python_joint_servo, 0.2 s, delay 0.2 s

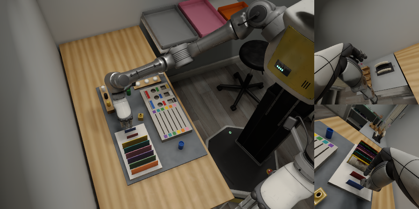R joints 33 34 -4 67 75 -86 -70, 670 -370 108, 2 9 -100, 30 95 10, 3, tips 16 37 134, 17 65 135, 7 47 80, -11 43 71. L joints 72 59 -36 117 66 -103 62, 648 223 557, 0 0 -100, -100 0 0, 104, tips 9 10 133, 25 -112 135, 7 -113 135, -11 -113 131. Torso joints 869. Base. Camera 920 198 1156, -34 -46 -82, -81 59 0
right.servo_j([0.571, 0.598, -0.077, 1.170, 1.304, -1.495, -1.224])
right.gripper.move(0.003)
right.move_thumb(0.016, 0.037, 0.134)
right.move_index(0.017, 0.065, 0.135)
right.move_middle(0.007, 0.047, 0.080)
right.move_ring(-0.011, 0.043, 0.071)
left.servo_j([1.251, 1.023, -0.628, 2.047, 1.151, -1.792, 1.090])
left.gripper.move(0.104)
left.move_thumb(0.009, 0.010, 0.133)
left.move_index(0.025, -0.112, 0.135)
left.move_middle(0.007, -0.113, 0.135)
left.move_ring(-0.011, -0.113, 0.131)
torso.move(0.869)
base.move(0.000, 0.000, 0.000)

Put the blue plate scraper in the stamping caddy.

right.servo_j([0.576, 0.574, -0.093, 1.078, 1.293, -1.448, -1.303])
right.move_index(0.017, 0.064, 0.136)
right.move_ring(-0.010, 0.043, 0.072)
left.servo_j([1.251, 1.023, -0.627, 2.048, 1.152, -1.792, 1.091])
